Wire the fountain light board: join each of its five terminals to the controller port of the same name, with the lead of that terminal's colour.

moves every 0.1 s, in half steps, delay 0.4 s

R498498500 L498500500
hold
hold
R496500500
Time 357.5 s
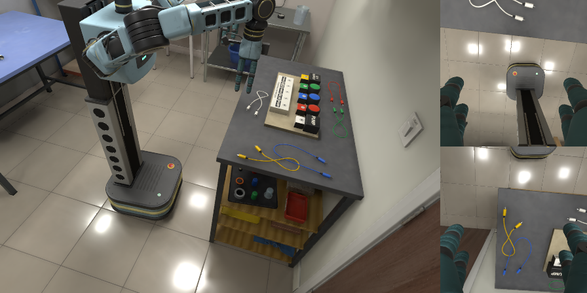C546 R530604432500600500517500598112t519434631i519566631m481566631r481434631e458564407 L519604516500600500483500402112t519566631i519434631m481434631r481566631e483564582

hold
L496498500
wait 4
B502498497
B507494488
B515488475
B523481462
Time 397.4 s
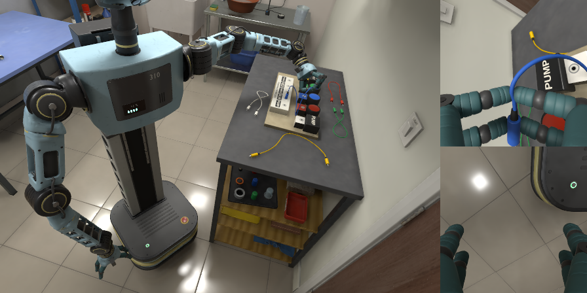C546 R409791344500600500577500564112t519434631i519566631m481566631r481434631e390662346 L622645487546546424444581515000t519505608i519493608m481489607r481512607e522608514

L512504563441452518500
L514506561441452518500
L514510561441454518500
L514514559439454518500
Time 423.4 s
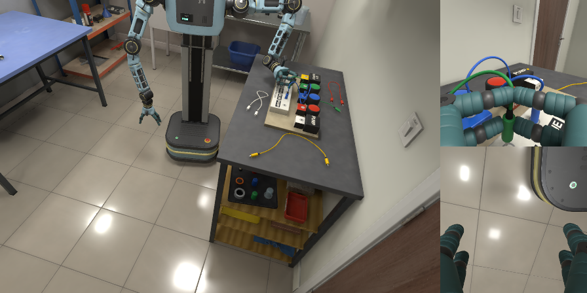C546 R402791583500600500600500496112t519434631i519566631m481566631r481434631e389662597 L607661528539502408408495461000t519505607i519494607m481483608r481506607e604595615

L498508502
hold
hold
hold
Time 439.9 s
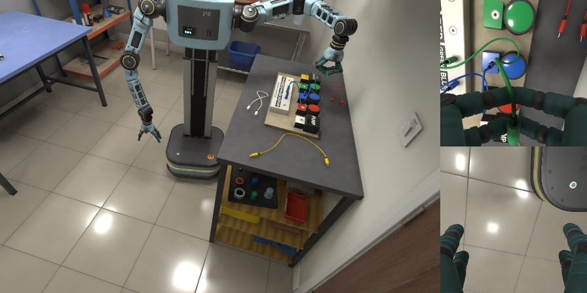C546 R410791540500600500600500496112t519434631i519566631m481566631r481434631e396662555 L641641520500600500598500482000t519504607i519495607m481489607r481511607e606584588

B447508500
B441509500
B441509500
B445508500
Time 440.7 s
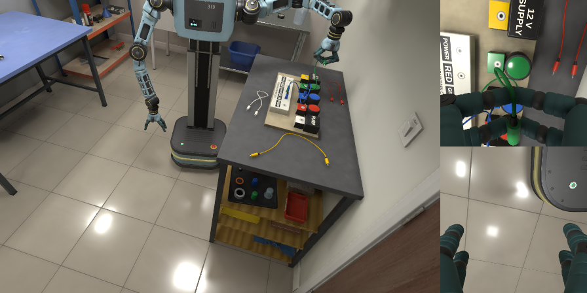C546 R415791570500600500600500496112t519434631i519566631m481566631r481434631e401662584 L646641550500600500598500482000t519504607i519495607m481489607r481511607e611584618

hold
hold
hold
hold
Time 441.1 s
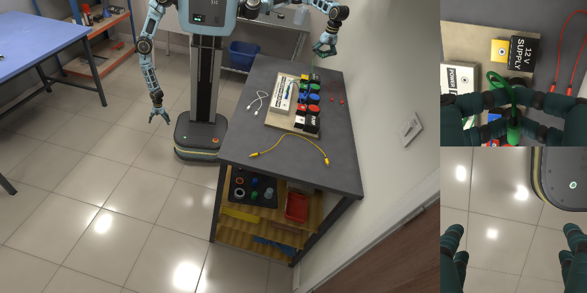C546 R418790586500600500600500496112t519434631i519566631m481566631r481434631e404662600 L649641567500600500598500482000t519504607i519495607m481489607r481511607e614584633

hold
hold
hold
hold
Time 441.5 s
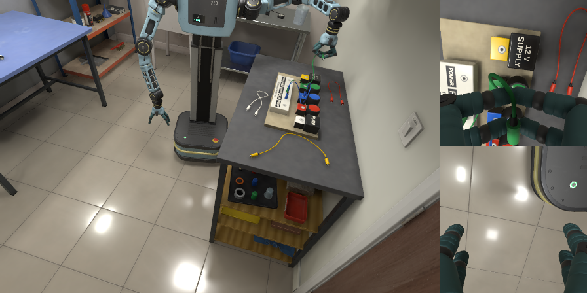C546 R418791585500600500600500496112t519434631i519566631m481566631r481434631e404662600 L649641564500600501598500482000t519504607i519495607m481489607r481511607e614584633

hold
hold
L496498496506506498500
L491500487512516497500
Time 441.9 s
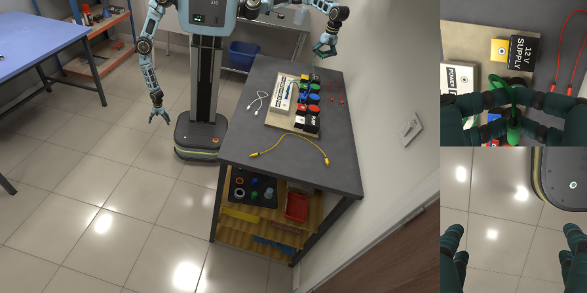C546 R418791585500600500600500496112t519434631i519566631m481566631r481434631e404662600 L649641565500600500598500482000t519504607i519495607m481489607r481511607e614584633

L486502477526530492500
L484504471535542488500
L484504469543552483500
L484506471543554479500
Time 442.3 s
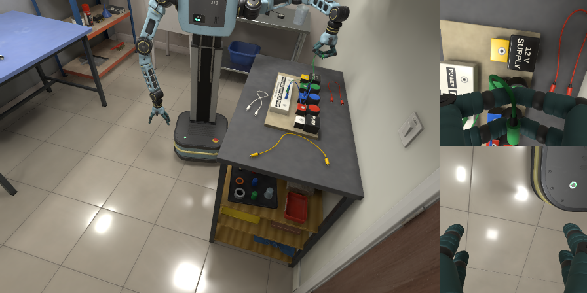C546 R418791585500600500600500496112t519434631i519566631m481566631r481434631e404662600 L649641565500600501598500481000t519504607i519495607m481489607r481511607e614584633

L484508475542556475500
L484508479540556471500
L485510481538556467500
L485510483536556465500
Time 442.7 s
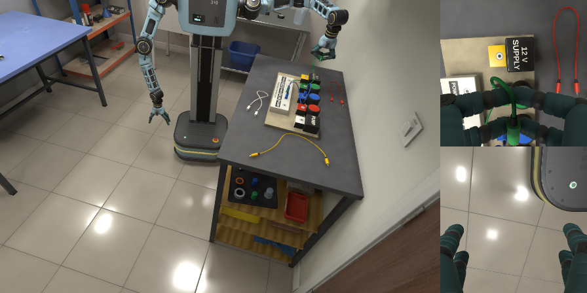C546 R418791585500600500600500496112t519434631i519566631m481566631r481434631e404662600 L647642561508598518592500461000t519504607i519495607m481489607r481511607e617586623

L485514485533556462500
L485514487529556460500
L487516489525556458500
L487516491523556456500
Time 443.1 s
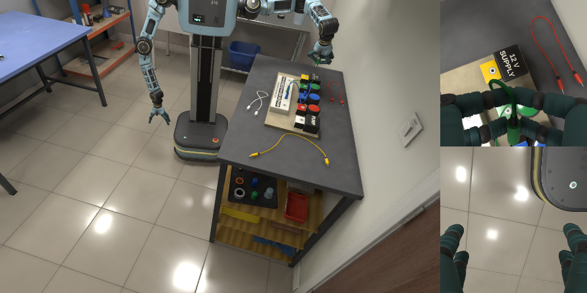C546 R418791585500600500600500496112t519434631i519566631m481566631r481434631e404662600 L646643557531589534575500433000t519504607i519495607m481489607r481511607e619590614

L487518491519556455500
L487520491515558453500
L489524493511558451500
L492526495507556451500
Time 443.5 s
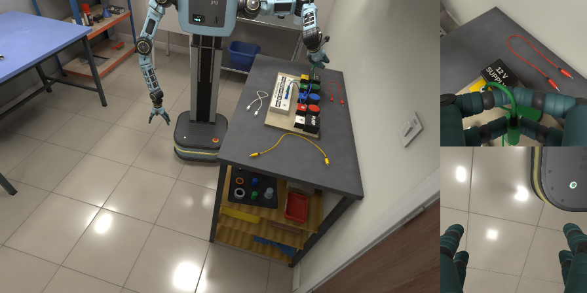C546 R418791585500600500600500496112t519434631i519566631m481566631r481434631e404662600 L644645554561572534549500413000t519504607i519495607m481489607r481511607e619592611

L492528495503556452500
L492532495499554454500
L491540493497546462500
L491548493496534472500
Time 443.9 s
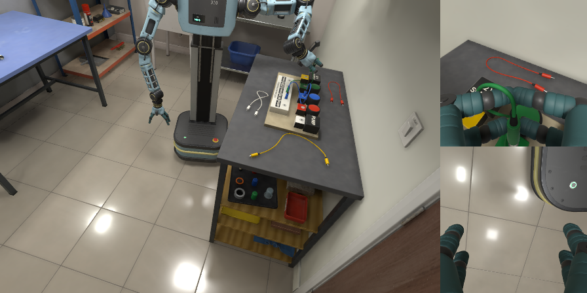C546 R418791585500600500600500496112t519434631i519566631m481566631r481434631e404662600 L643648552586549516518500402000t519504607i519495607m481489607r481511607e619592610

L491548493497520484500
L494540494
L496524498
hold
